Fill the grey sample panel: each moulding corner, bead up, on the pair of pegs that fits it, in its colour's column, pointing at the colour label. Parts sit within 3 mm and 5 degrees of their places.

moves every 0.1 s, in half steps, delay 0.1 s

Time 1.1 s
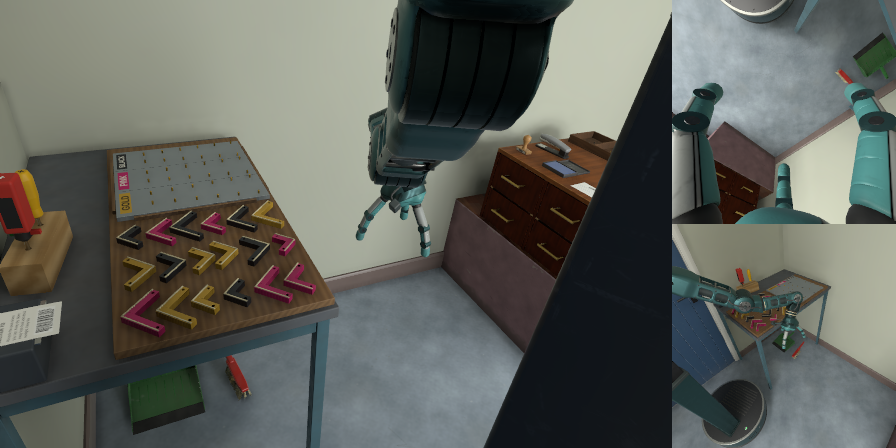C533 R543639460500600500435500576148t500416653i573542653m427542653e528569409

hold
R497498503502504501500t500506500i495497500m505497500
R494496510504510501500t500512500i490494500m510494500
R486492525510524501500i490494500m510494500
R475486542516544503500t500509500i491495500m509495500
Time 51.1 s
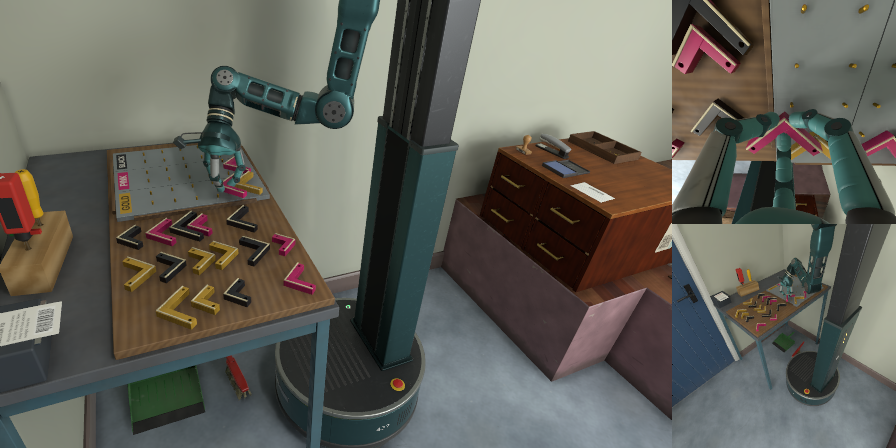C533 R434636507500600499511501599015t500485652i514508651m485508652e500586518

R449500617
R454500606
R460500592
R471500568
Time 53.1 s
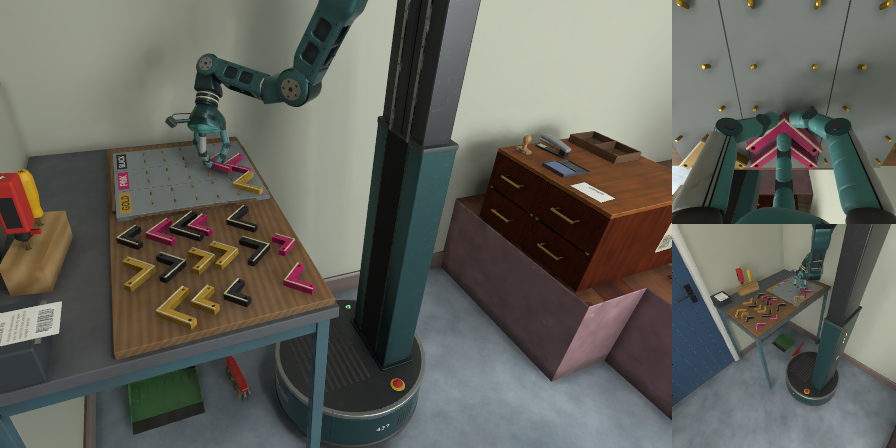C533 R420639540500600500511500599016t500484652i514508651m485508653e482579530

R497506501496498494500i485493492m518488489
R500508500i485493492m518488489
R500508500i485493492m518488489
R500510500i485493492m518488489
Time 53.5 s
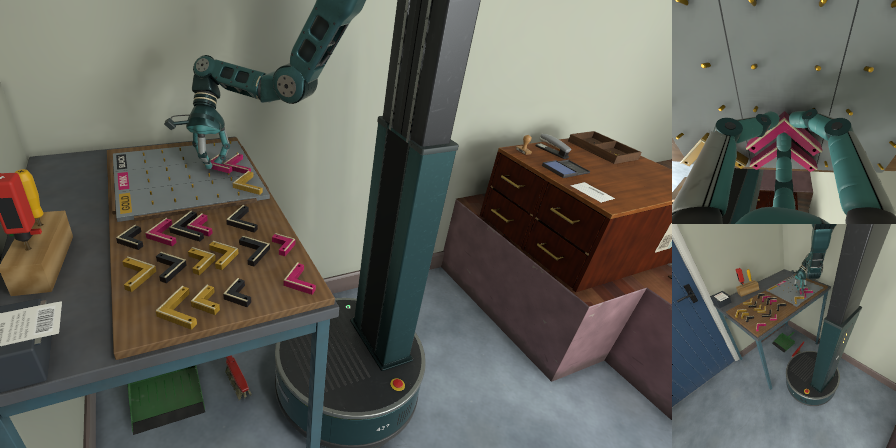C533 R420640540503600497510502599016t500484652i514508651m485508653e480578531

R500510500t499513493i485493492m518488489
R500508500t499513493i485493492m518488489
R500506500t499513493i485493492m518488489
R500502500i485493492m518487489
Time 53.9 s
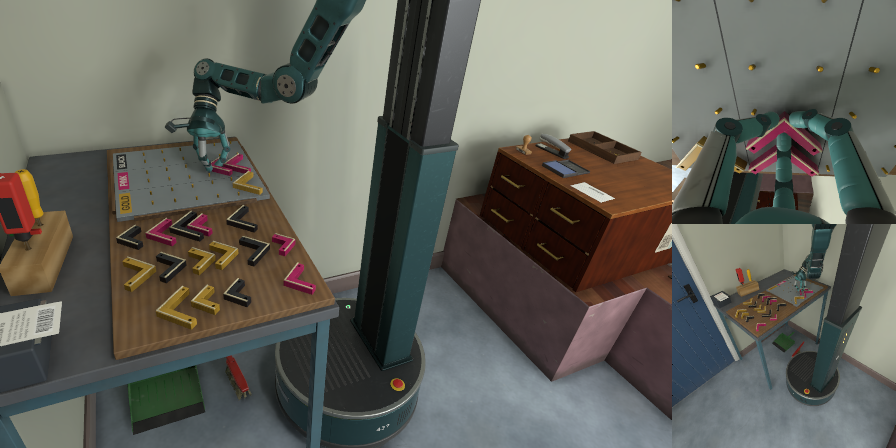C533 R420642540503600497510502599016t500484652i514508651m485508653e479578531

Rt499514493i484492491m519487488
Rt499513494i485493492m517488489
Rt499513494i485493492m517487489
Rt499513494i485493492m517487489
Rt499513493i485493492m517487489
Rt499514493i485493492m517487489
Rt499510495i488495494m513490492
Rt500503499i496498499m505497498
Rt500499500i501500500m499500500
Rt500499500i501501500
Rt500498500i502501500m499501500
Rt500498500m498501500
Rt500497500i502501500m498501500
Rm497502500
Rt500499500
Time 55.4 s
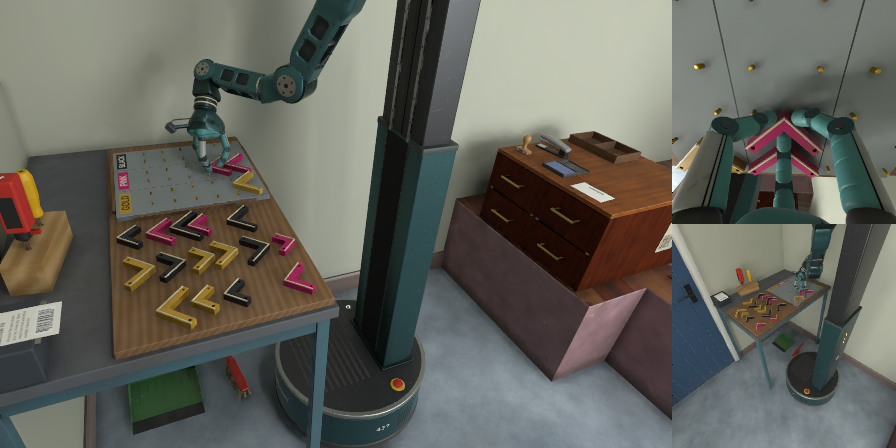C533 R420642540503600498510502599023t500479652i517510652m483510652e479578531

Ri500500499m497502500
R500498500t500498500i501501500m494503501
R500492500i502501500m494504501
R502482501m494504501
R503476499t500499500i502501501
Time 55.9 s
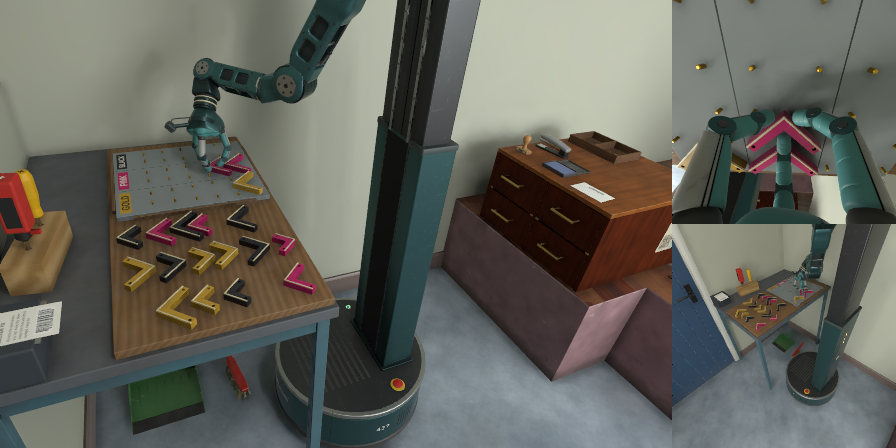C533 R420641540503600498510502599030t500478653i519511652m478513653e480578531

R499474493t500499500m501500500
R494482473
R490492448502500501500
R485498413m502499500
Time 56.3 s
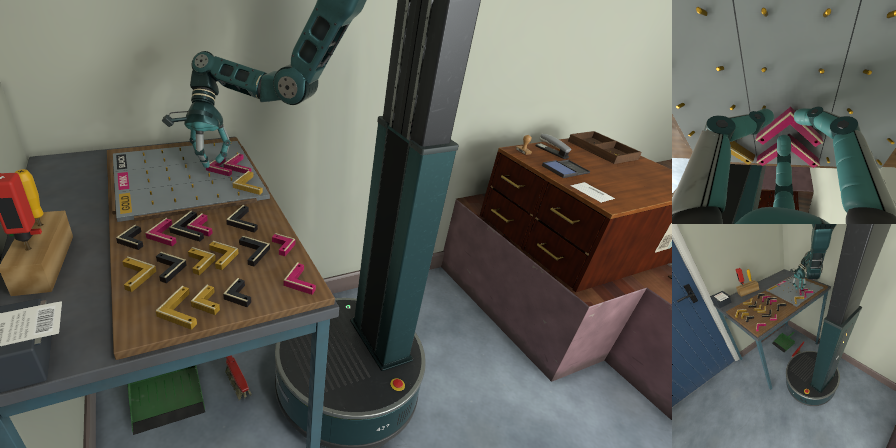C533 R419637534503600498510502599031t500477653i520512653m479512653e480579529

R480498385
R478498370501500503500
R477500366
R477500366499502502500
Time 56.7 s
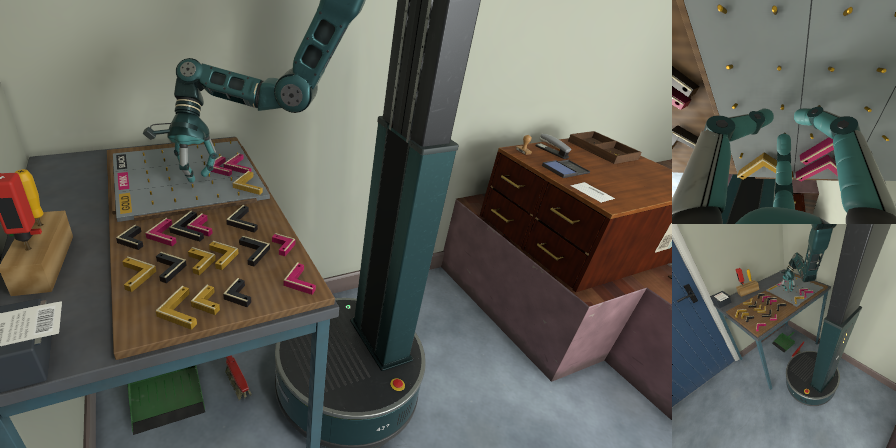C533 R415637508502600500510500600030t500477653i520512653m480512653e481580519

R475500367499502502500
R475500367
R477498368498500504500
R479498378
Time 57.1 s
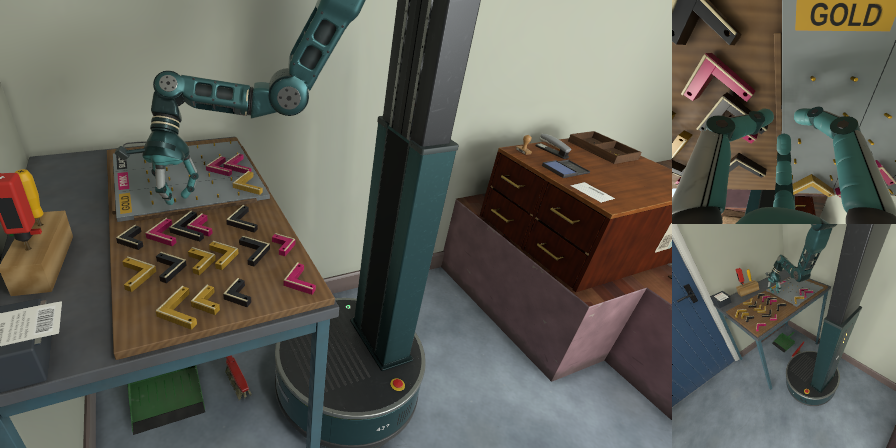C533 R410636480502600500511500599030t500477653i520512653m480512653e476577508

R480500391
R484502417499502502500
R489504445
R495508472499500502500
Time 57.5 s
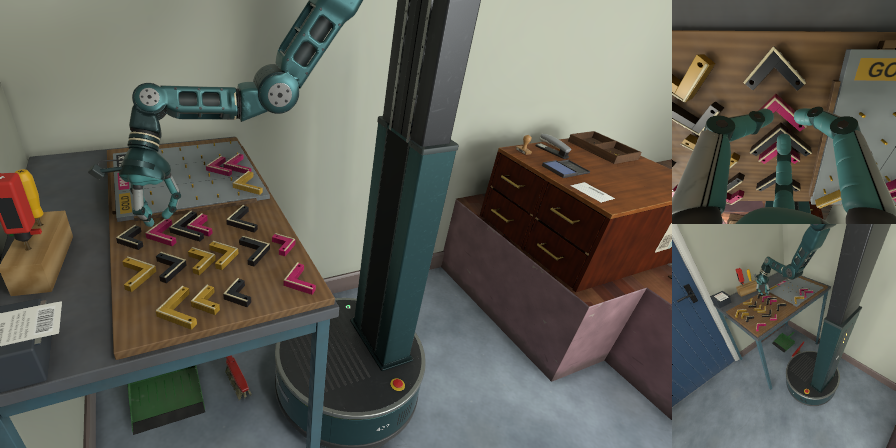C533 R406637461501600500511500599030t500477653i520512653m480512653e470573500

R498512490
R499512497
R498510499
R500506500
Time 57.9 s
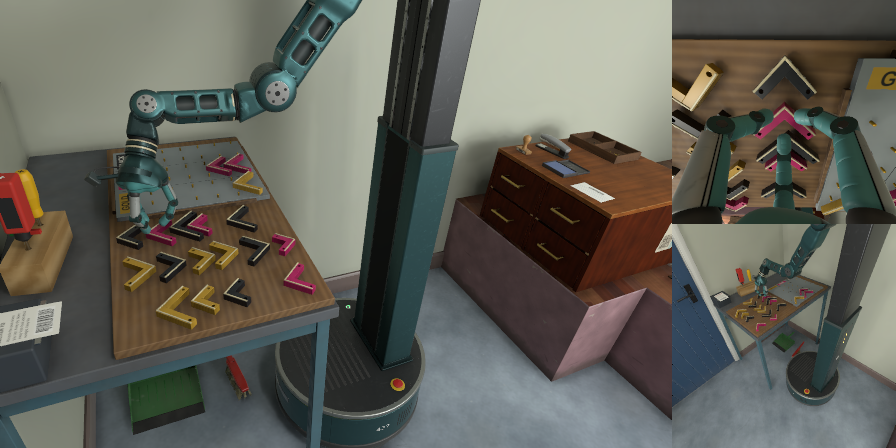C533 R406639459500600500511500599030t500477653i520512653m480512653e469572499

hold
hold
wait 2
R497508501
R497516501500502500500t500503500i497498500m503498500
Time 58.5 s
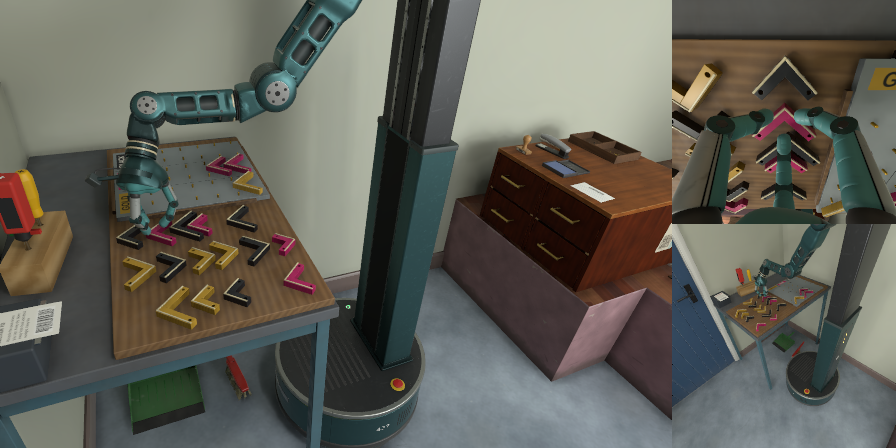C533 R406640459500600500511500599030t500477653i520512653m480512653e469572499

R497522501t500505500i495497500m505497500
R500522500t500505500
R500516500t500505500i495497500m505497500
R500510500t500505500i495497500m505497500
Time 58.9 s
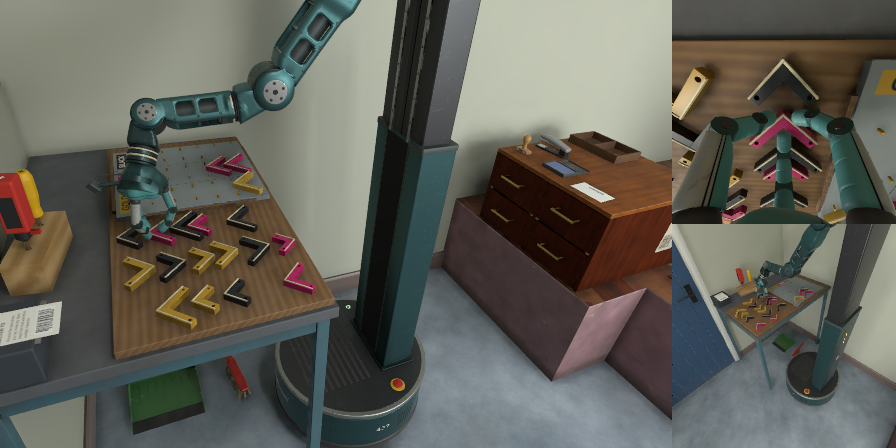C533 R406644460500600500512500599021t500481653i516509653m484509653e468572499

R500506500t500504498i495497497m505497497
Rt500510494i486492491m515492491
Rt500517490i478488485m523487484
R500500500t500518490i477487484m524486483
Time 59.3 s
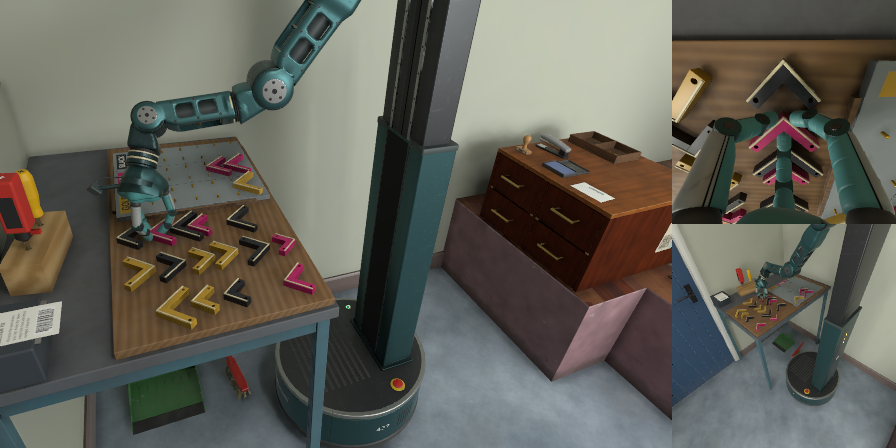C533 R405645460500600500512500599017t500483652i514508652m485509652e468571499

R500490500t500517491i478487485m524486484
R502480501
R502470501i478488486
R500464504
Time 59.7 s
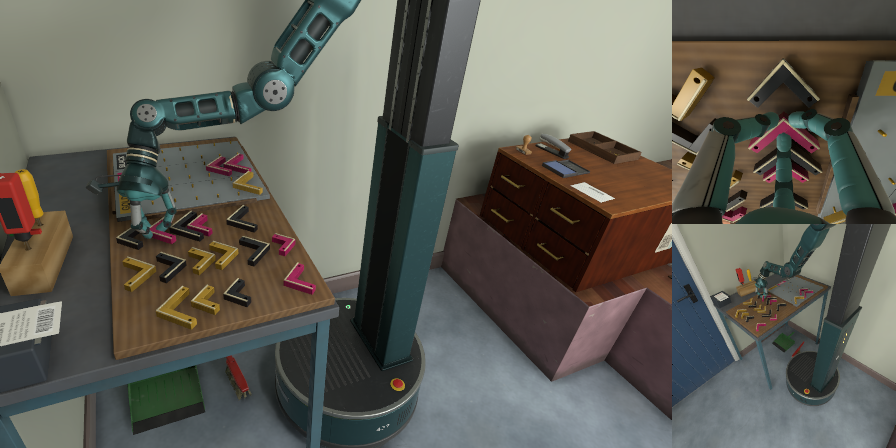C533 R406642460500600500512500599015t500484651i513508651m486508652e469572499

R500466520
R502472545
R504486580
R505496609
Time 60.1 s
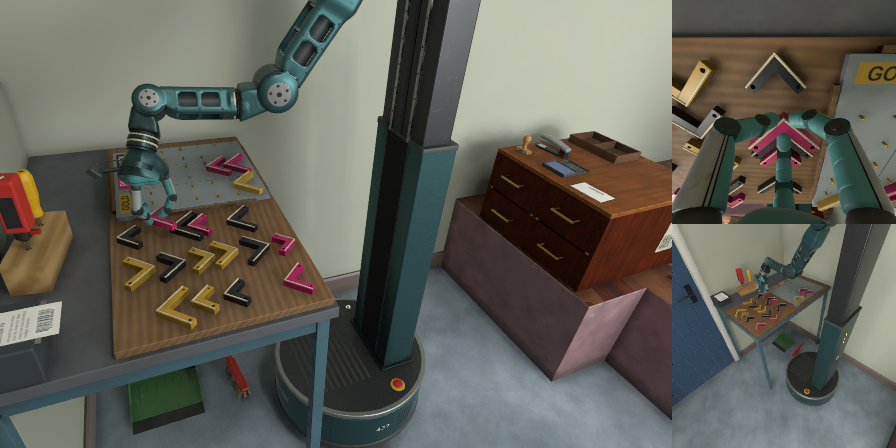C533 R406636466500600500512500599015t500484651i513508651m486508652e472575504

R507500625
R505500629
R505500629
R507500629
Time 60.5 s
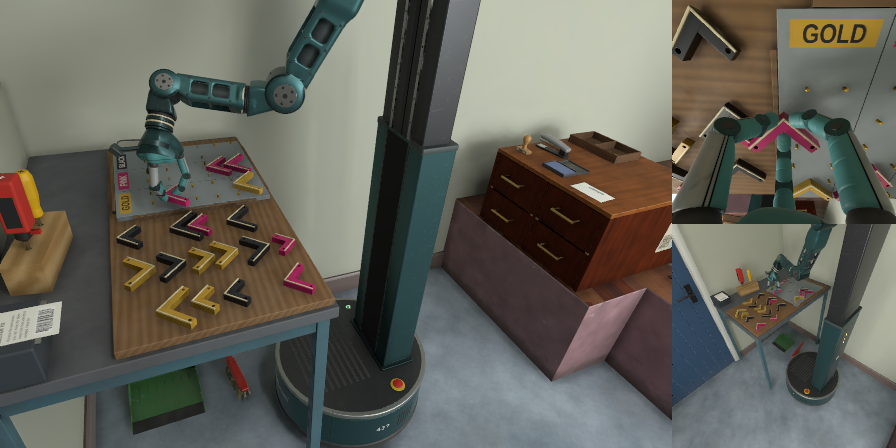C533 R407636493500600499512501599015t500484651i513508651m486508652e476578515

R505500629
R506502627503498499500
R505500615
R505500598
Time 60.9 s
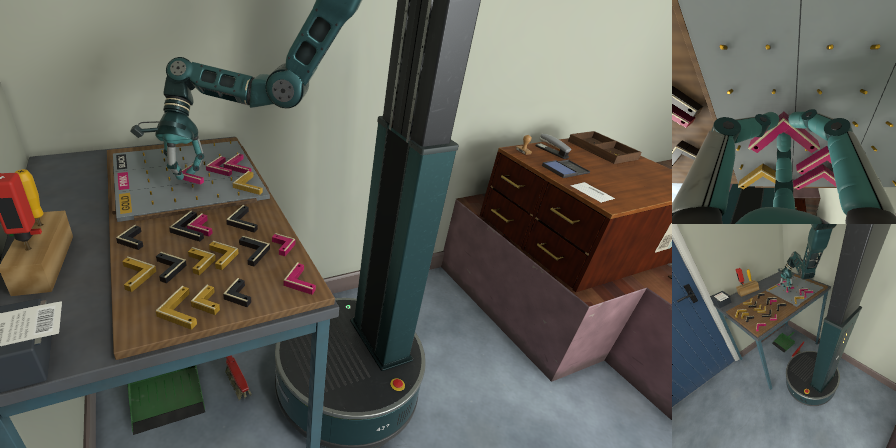C533 R409636521500600499511501599015t500484651i513508651m486508652e475577525

R503502573
R503504549
R500508524
R500510509
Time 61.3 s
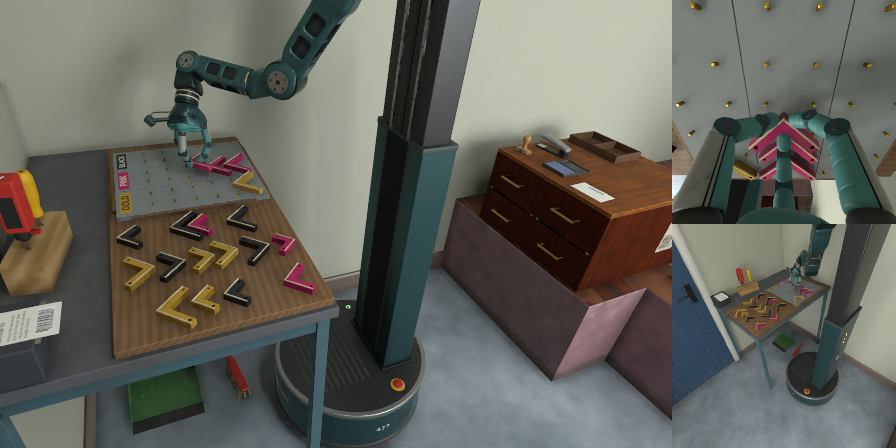C533 R410636535500600500511500599015t500484651i513508651m486508652e473575530

R499510502
R500510500
Ri478489486
Ri478489486
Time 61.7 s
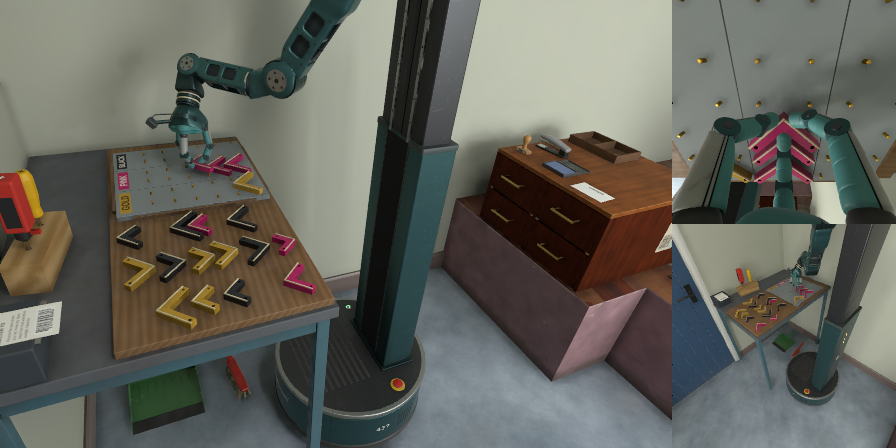C533 R409639535500600500511500599015t500484651i513508651m486508652e473575530

Ri478489486
Ri478489486
Ri478489486
Ri478489486
Ri478489486
Ri478489486
Ri478489486
R498502499500502500500i478489486
R498504499500504500500i478489486
R498506499i478489487
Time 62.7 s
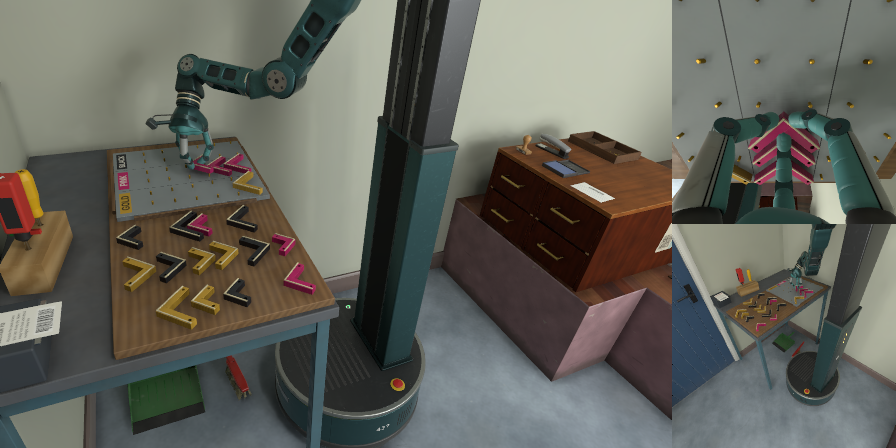C533 R409639535500600500512500599015t500484651i513508651m486508652e473575530

R500510500i478489487
R499510502i478489487m524486484
R500512500i478489486
R500510500i478489486
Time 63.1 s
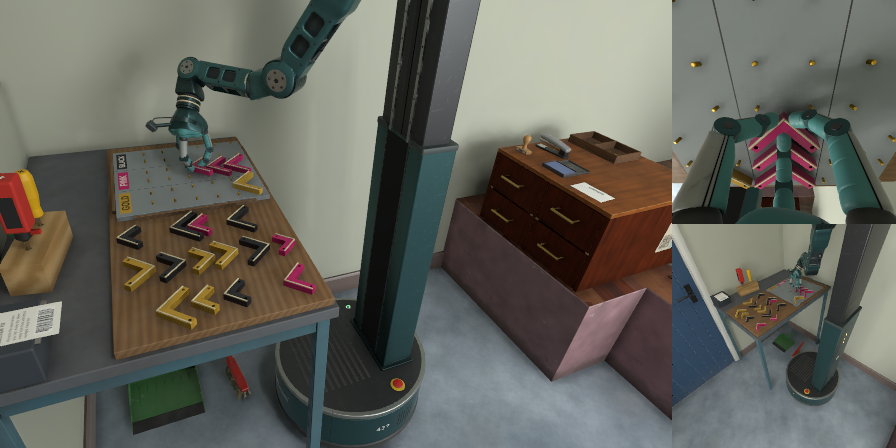C533 R409641535500600500513500599015t500484651i514508651m486508652e473575530

R500508500i477489486
R500504500i477490486
Ri477490486
Ri477490486
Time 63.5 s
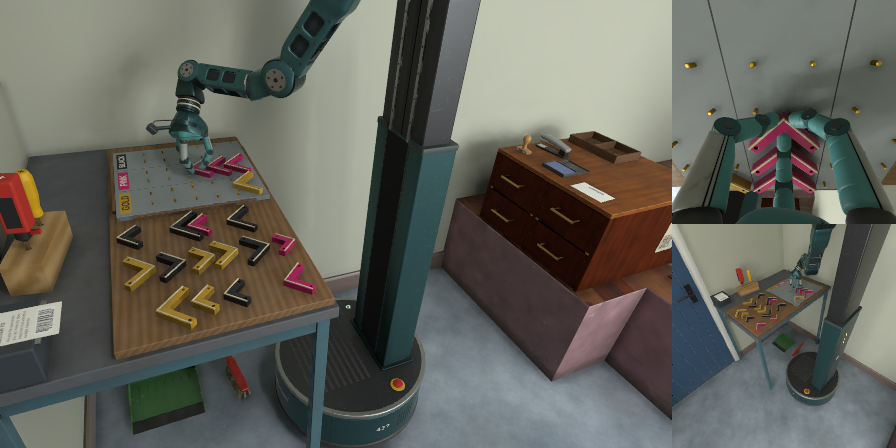C533 R409642535500600500513500599016t500484651i514508652m485508652e473575530

Ri477490486
Ri477490486
Ri477490486
Ri477490486
Ri477490486
Rt500512494i482492490m519489489
R500502500t500504498i494497497m507496497
Rt500499500i501500500m499500500
Rt500499500
Rt500498500i501501500m499501500
Rt500498500i501501500m498501500
hold
Rm498501500
R500500500t500498500i502501500m497502500
R502492501t500497500i504502500m494504500
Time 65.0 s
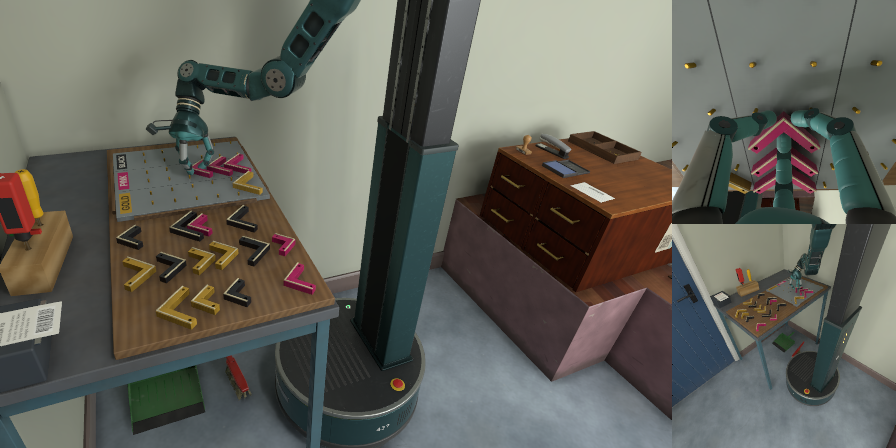C533 R409642535500600500513500599022t500480652i517510652m484509651e472575530

R502484501t500496501i504502500m493504501
R500476500i504502500
R502472496t500498501m499501501
R513480480
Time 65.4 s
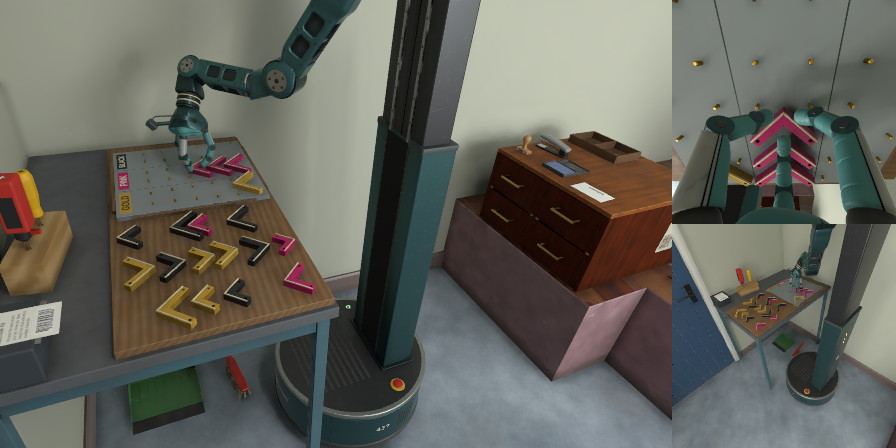C533 R409638535500600500513500599032t500476652i521512652m477513652e473575530

R528490460t500499500m501499500
R547496431
R564498408
R573500397
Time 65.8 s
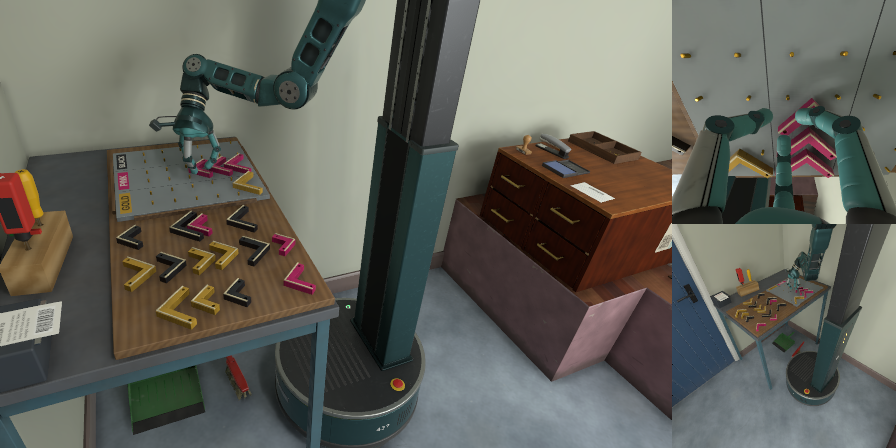C533 R419636522500600500513500599033t500476652i521512652m478513652e485581523

R577500394
R577502392
R575502393498498499500
R574500395
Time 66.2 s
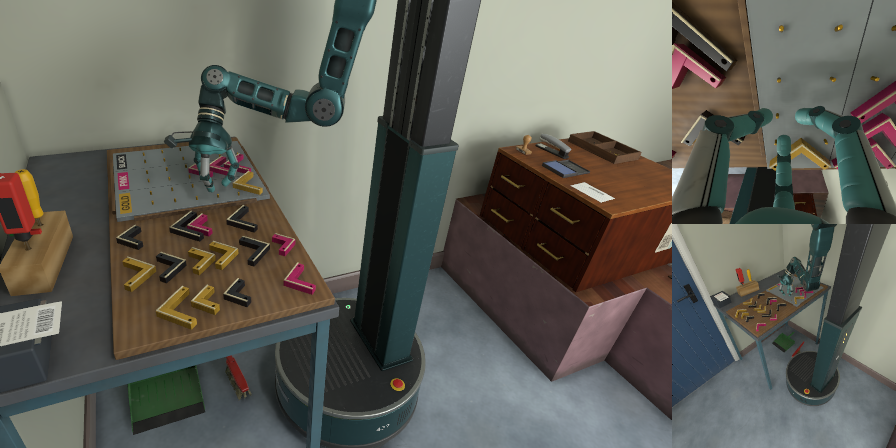C533 R435637498500600501512499599033t500476652i521512652m478513652e503586515

R575500393
R575500391
R575500393
R575500393
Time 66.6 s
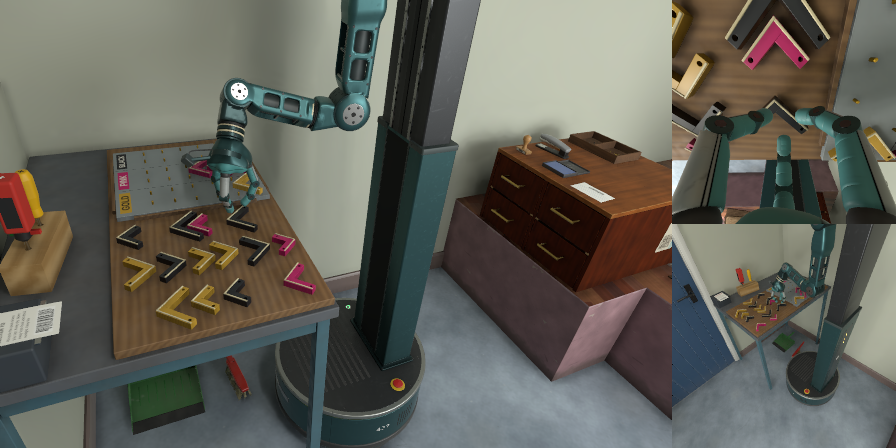C533 R451636475500600501512499599033t500476652i521512652m478513652e515587515

R575502393
R573502392
R574500390
R574500390
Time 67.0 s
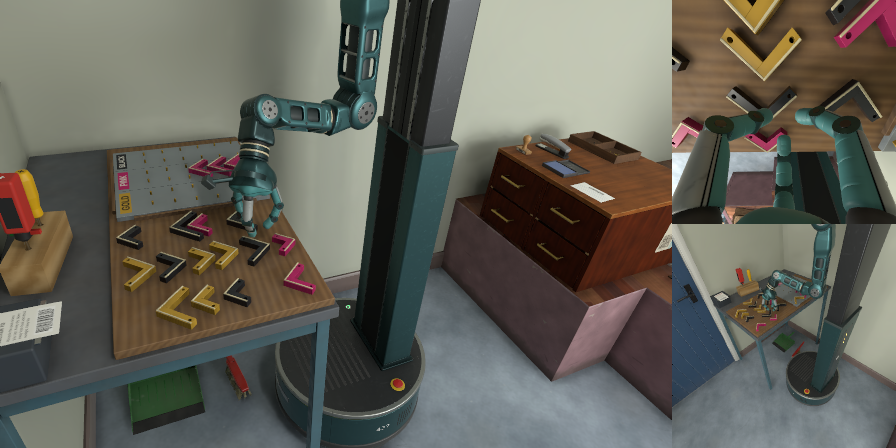C533 R468636452500600501512499599033t500476652i521512652m478513652e515587516

R573500392
R566500402498498499500
R557500414
R543502436
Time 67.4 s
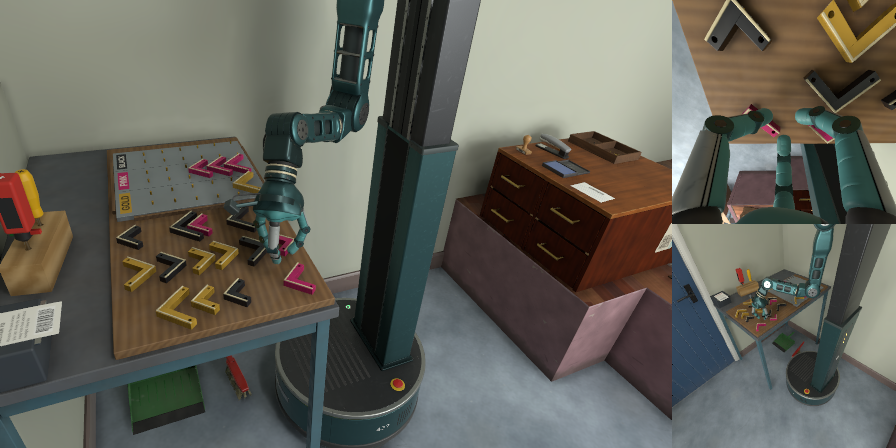C533 R482636432500600501511499599033t500476652i521512652m478513652e511587508

R530504456
R514510478
R504514491
R501514498
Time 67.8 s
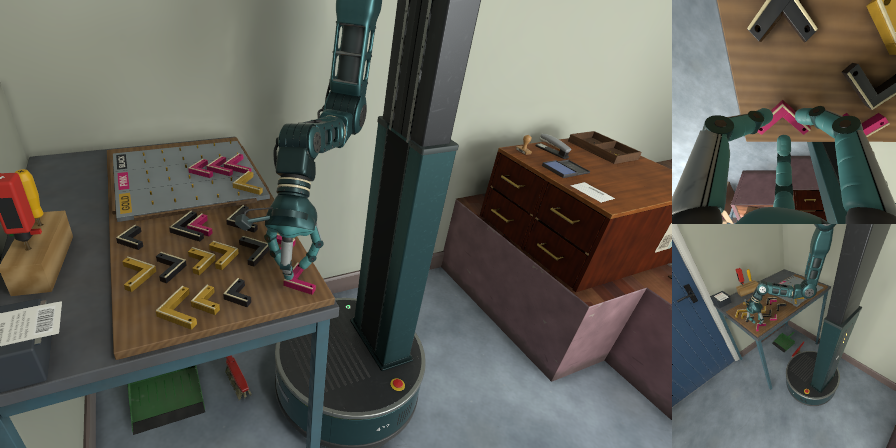C533 R486638425500600500511500599033t500476652i521512652m478513652e510586505

R500510500
hold
hold
hold
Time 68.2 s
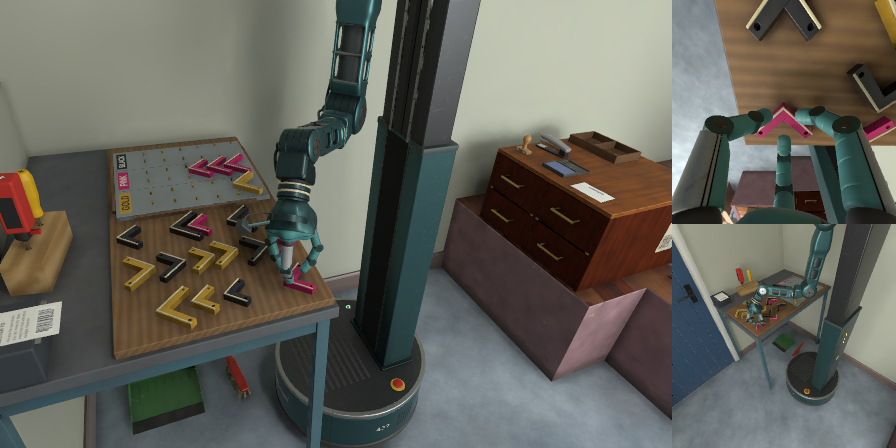C533 R486640425500600500511500599033t500476652i521512652m478513652e510586505

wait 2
R498508499
R497518497500502500500t500503500i498499500m502499500
R497522497t500505500i497498500m504498500
R498522499t500505500m504498500
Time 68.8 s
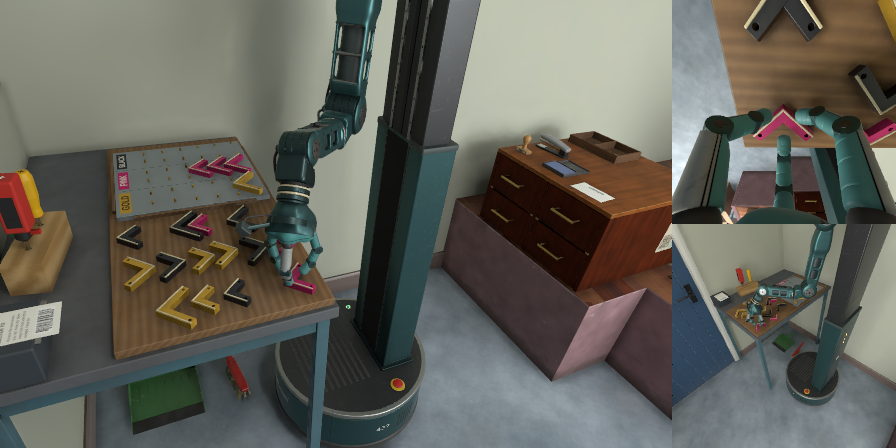C533 R486642425500600500512500599031t500477652i521512652m479512652e510586504

R500516500t500505500i496498500m504497500
R500510500t500505500i496498500m504497500
Rt500505500m504497500
Rt500501500i496498500m502499500
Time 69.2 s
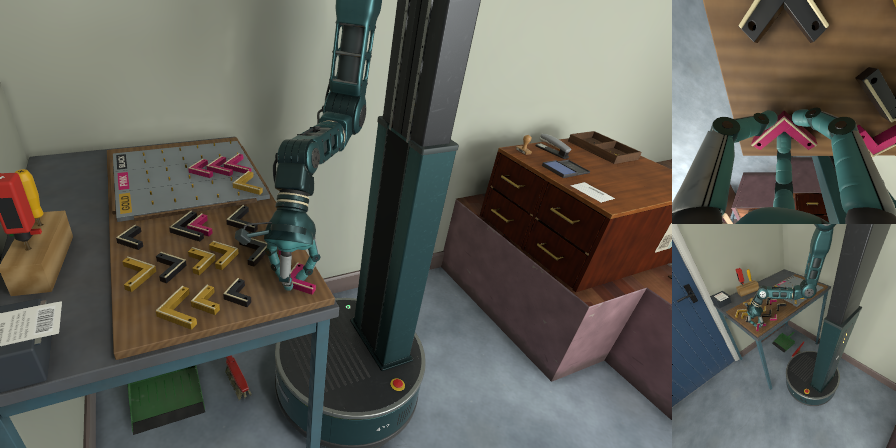C533 R486645425500600500512500599021t500483653i517510652m483510653e510586504

Rt500499499i496498500m500500499
Rt500506498i495497498m507496497
R500492500t500514494i487492492m516491491
R502480501t500516493i485491490m519489489
